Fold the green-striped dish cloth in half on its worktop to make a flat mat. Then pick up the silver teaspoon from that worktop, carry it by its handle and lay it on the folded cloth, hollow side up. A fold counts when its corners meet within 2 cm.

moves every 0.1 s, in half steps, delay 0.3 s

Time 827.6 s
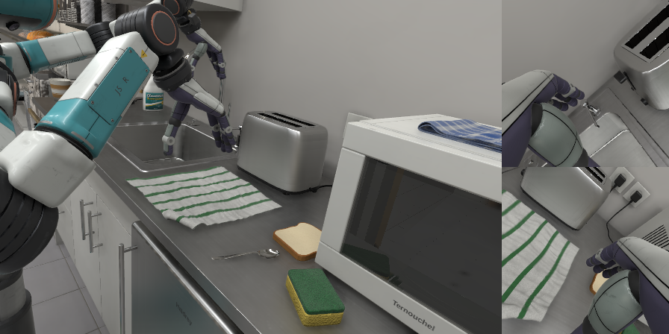C520 R478549400500600500581500559093t515490622i521603619m504605623r487605619l472601598e434554327 L469525511500600500419500441093t515510622i521397619m504395623r487394619l472398598e381511532

hold
R502506505500498500500t500504500i500497501m500496500r500496500l500498501 L499510488500502500500t500496500i500503501m500504500r500504500l500502501
R509516515500496500500t500507500i500494502m500493500r500493500l500495503 L495526472500504500500t500493500i500506502m500507500r500507500l500505503
R514524523501494498500t500510500i500491503m500490500r500490500l500493504 L493542456501506498500t500490500i500509503m500510500r500510500l500507504
R517528527501492498500t500511500i500490503m500489500r500490500l500494503 L491552446501508498500t500489500i500510503m500511500r500511500l500506503
R518532528501492498500t500511500i500489502m500489500r500489500l501493503 L491560437500510500500t500489500i500511502m500511500r500511500l501507503
R519534530503492499500t500505500i500499500m500499500r500495500 L490564432500510500500t500495500i500501500m500501500r500505500
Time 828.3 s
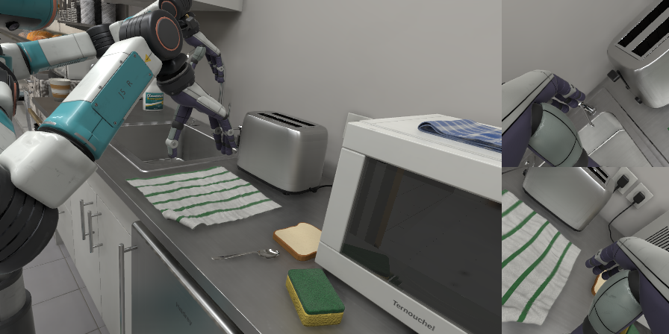C520 R480553403500600500579500561086t515497622i521598621m504599623r488598620l472597601e434553327 L468531506500600500418501443086t515503622i521402621m504402623r488401620l472403601e382514533

R520536533503490499500t500511500i500495501m500498500r500495500l500495502 L491566431501510498500t500489500i500505501m500502500r500504500l500505502
R521538536501490498500t500498500i500496500m500498500r500500499l500499500 L489564432501510498500t500502500i500504500m500502500r500501500l500501500e515526491
R521540536501490498500t500500499m500495500r500497500l500498501 L489566432500510500500t500500499m500505500r500504500l500502501
R522540534503490499500t500499500m500495500r500497500l500497501 L489566430500510500500t500501500i500503500m500505500l500503501
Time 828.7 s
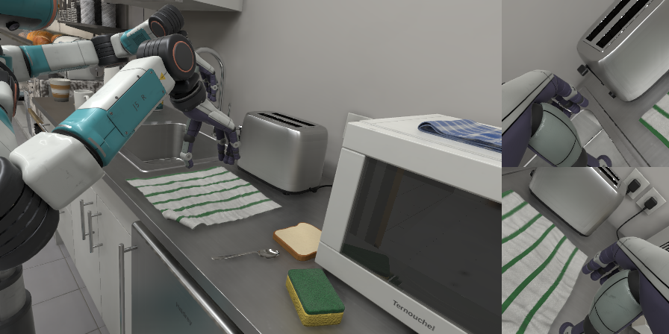C520 R485560410501600501575499566069t515507622i521591622m504592623r488589620l472590604e435551327 L466544492502600501414502449069t515493622i521409622m504409623r488411620l472410604e385521532

R520542533503490499500t500502500l500499500 L489566430500510500500t500498500l500501500
R519540532503490497500t500503500l500498501 L490566432501512498500t500497500l500502501
R515538526503492497500t501511499i500493500m500496499 L491566437501510498500t500489499i500507500m500504499
R512536518t500501500i500500501m500499500 L491566441500508500500t501478497i500513500m500507499e521532477
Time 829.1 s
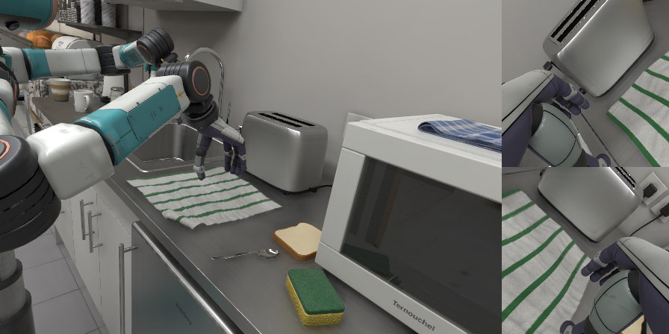C520 R490569417501600501569498572062t515508622i521585623m504586623r488586620l472587605e437543328 L464559476502600501410502456062t515492622i521415623m504414623r488414620l472413605e389528529

R508534512500498500500 L491562450498508499500t500501500i500499500m500499500e514528482
R505530509500496500500m500502500 L494558464i500494500
R501526507m500501500 L496550479500504500500
R501526503 L498544490m500499500
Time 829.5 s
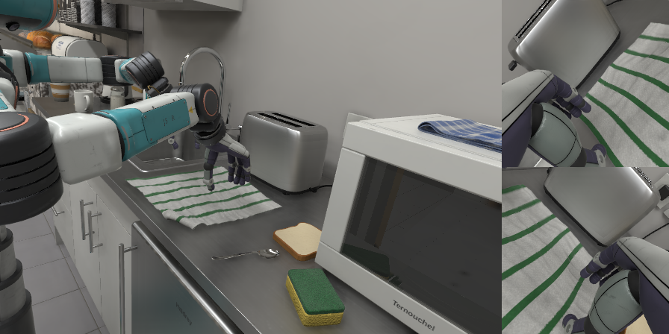C520 R492578422502600502566497575057t515512622i521584623m504584623r488585620l472586605e439536329 L462574464503600501407503462041t516477621i521423623m504419622r488414620l472414605e393535524

R502516501 L499528497
hold
R497500501
hold
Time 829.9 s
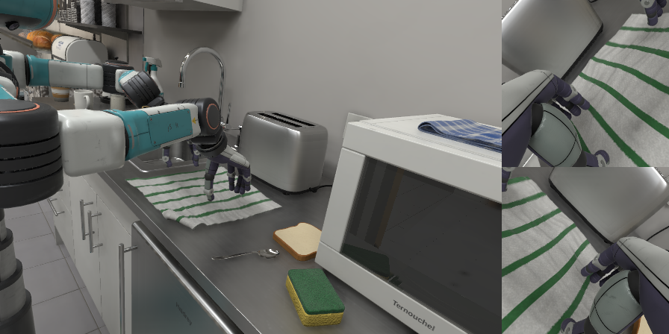C520 R493583423502600502565497576060t515510622i521585623m504585623r488585620l472586605e439534329 L462583461503600501407503464059t515489622i521415623m504415623r488414620l472414605e394540523

R500500500
hold
hold
hold
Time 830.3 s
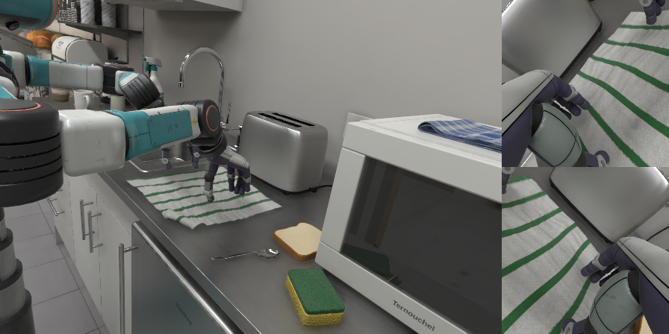C520 R493583423502600502565497576060t515510622i521585623m504585623r488585620l472586605e439534329 L462583461503600501407503464059t515489622i521415623m504415623r488414620l472414605e394540523

hold
R498514499 L500510500
R498528499 L500522500
R500536500 L498528499
R500536500 L498528499
R500530500 L497528501
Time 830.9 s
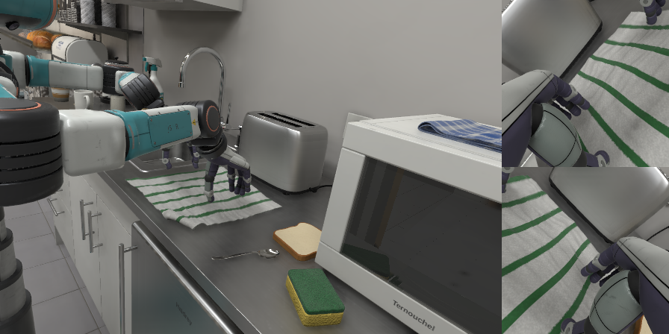C520 R493585423502600502565497576060t515510622i521585623m504585623r488585620l472586605e439534330 L462585461503600501407503464059t515489622i521415623m504415623r488414620l472414605e394542523

R498522499 L499524502
R492512492501502498500 L498518499e500504500
R483510484500504500500 L495516496
R477510479500506500500 L492510488500504500500
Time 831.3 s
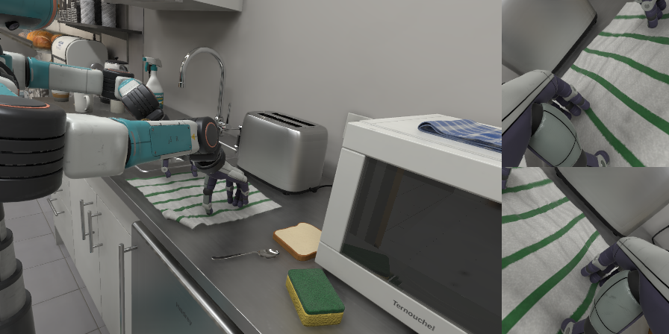C520 R493592423502600503565497576060t515510622i521585623m504585623r488585620l472586605e440532330 L461591461503600501407503464059t515489622i521415623m504415623r488414620l472414605e394545523

R472510475500506500500t501495501 L487510485500506500500t501502501
R469510471500506500500 L482508481501508498500t502504501
R468510468500508500500t501492501 L478508475501508498500t503507501
R469510467500508500500t501491501 L475508472500508500500t503508501
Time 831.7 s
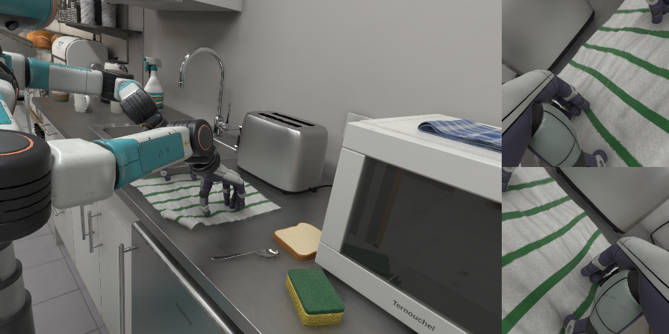C520 R490592420503600502568496573055t514515621i521585623m504585623r488585620l472586605e434551327 L461592460503600501406503465056t513486621i521415623m504415623r488415620l472414605e394545523

R469510467499508502500t501490501 L475508472500510500500t503509502
R467510466499508502500t501490501 L475508472500510500500t503509502
R466510468500508500500 L475508472500508500500t503509502
R467510470500508500500t501491501 L477510472502508501500t504509501e505500493
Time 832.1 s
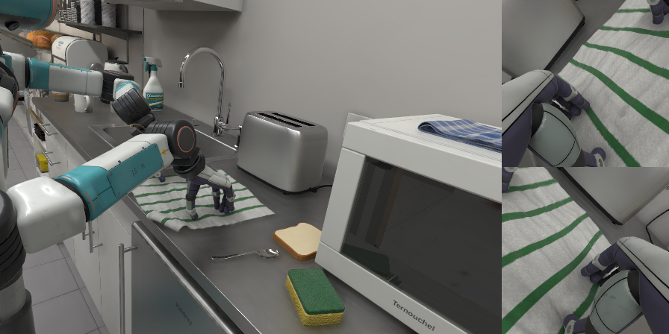C520 R483592413503600502572496570057t515514621i521585623m504585623r488585620l472586605e425564324 L456592455503600501404503471056t514486621i521415623m504415623r488415620l472414605e394546522

R471510472500508500500 L478510475503508499500t504509501
R476510474500506500500 L481510479501508498500
R478510480500504500500 L484510482500506500500t504508500
R486512487 L488510488500504500500
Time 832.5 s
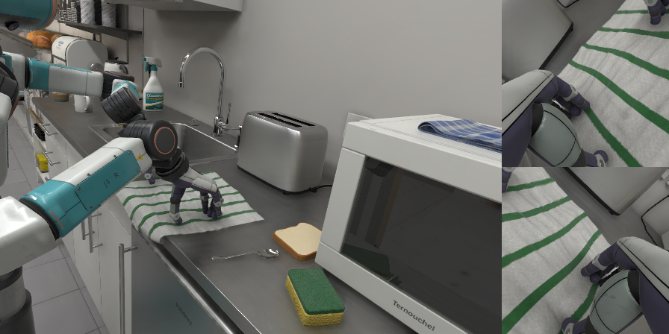C520 R477592407503600502576497565060t515510622i521585623m504585623r488585620l472586605e416571323 L452592450503600501403503477059t514489622i521415623m504415623r488414620l472414605e395545521

Rt500494501 L494510493
hold
Rt500495500 Lt503503501
Rt500495500
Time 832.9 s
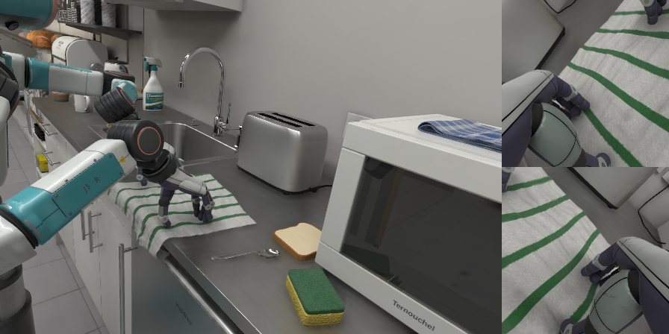C520 R474592404503600501577497563061t516509622i521585623m504585623r488585620l472586605e412573322 L449592447503600500402503481063t516493622i521415623m504415623r488415620l472414605e395546520

Lt502502500
R499510497t500496500 L498510499t502501500
hold
Rt500497500 Lt502500501
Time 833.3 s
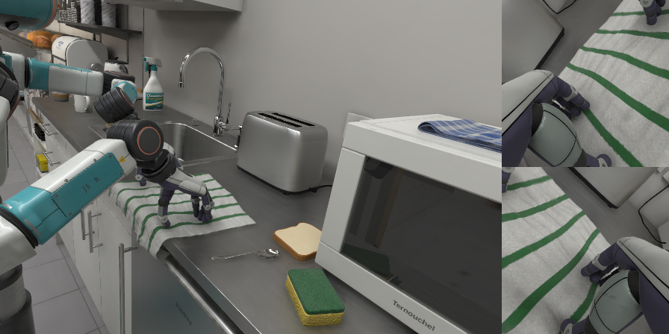C520 R473592404503600501577497563061t515509622i521585623m504585623r488585620l472586605e412573322 L449592447503600500402503481063t515493622i521415623m504415623r488414620l472414605e395546520

Rt500498500 Lt502499500
Lt502499500
Rt500499500 Lt502498500
Rt499500500
Lt502498500
Lt502498500
Lt502498500
R501508498 Lt502498500
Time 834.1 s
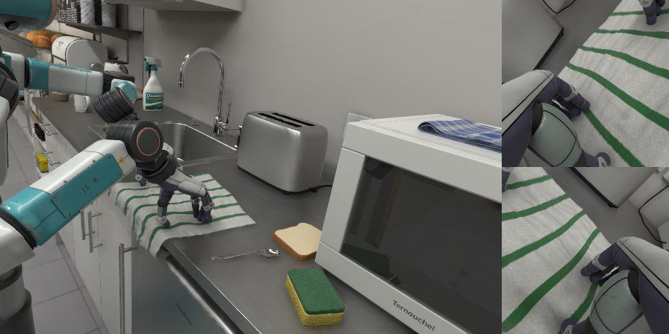C520 R473593404503600501577497563060t515510620i521585623m504585623r488585620l472586605e412574322 L449592447503600500402503481060t516490622i521415623m504415623r488415620l472414605e395546520

hold
Rt499500500
Lt501499500
hold
hold
hold
Lt500499500
Lt500501500
hold
hold
hold
Lt499500500
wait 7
Lt499499500
hold
hold
Rt498500501
hold
Rt498500500
hold
R504508502 L503508503501498498500
R509506508503498499500 L506506507
R514504513503496499500t499500500 L510506513501496498500
R519502517501494498500 L511504516501494498500t499501500
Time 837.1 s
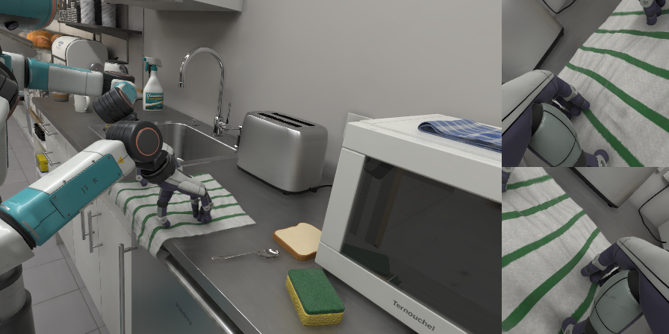C520 R473593404502600501577497563059t515511620i521585623m504585623r488585620l472586605e412574322 L449592447503600500402503481058t515488621i521415623m504415623r488415620l472414605e395546520

R520502520501494498500 L511504516501492498500
R522502520502494501500 L512504516501492498500t499501501
R522502520502492501500t501500501 L514502517501492498500
R522502520501492498500e526472501 L515504520501492498500
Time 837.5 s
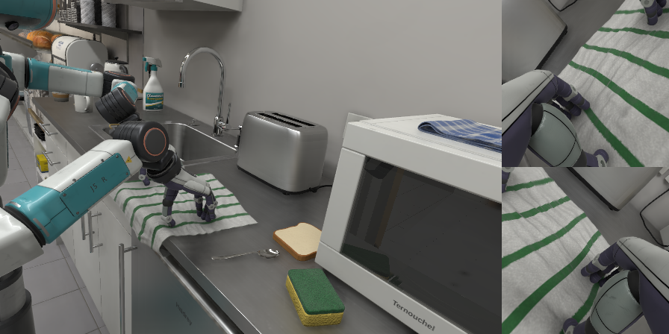C520 R476593407503600502575497566060t514511620i521585623m504585623r488585620l472586605e417571323 L451592449503600500403503477058t515488621i521415623m504415623r488414620l472414605e395546521

R521502522501492498500e529470504 L515504520500492500500
R521502522501494498500t501500500 L515504520502492501500
R523504523501494498500 L515504520503492499500
R523504523502492501500t501500500 L513504519501490498500e499496502
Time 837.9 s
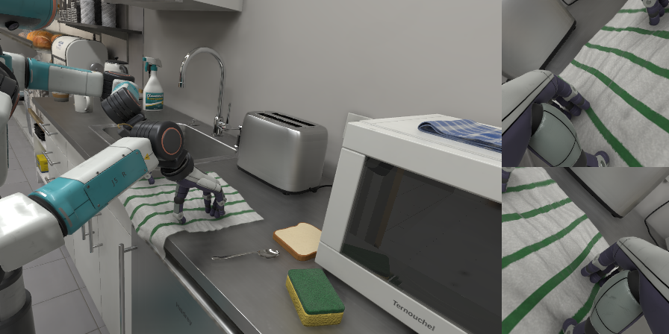C520 R481592411502600502572497569060t514510621i521585623m504585623r488585620l472586605e424564324 L454592452503600500404503471060t515490622i521415623m504415623r488415620l472414605e395546522

R523502523502492501500 L514504517501490498500
R524502524501492498500 L514504517501492498500
R523504523501492498500 L513504515500494500500
R523502523503492499500 L511504514500494500500
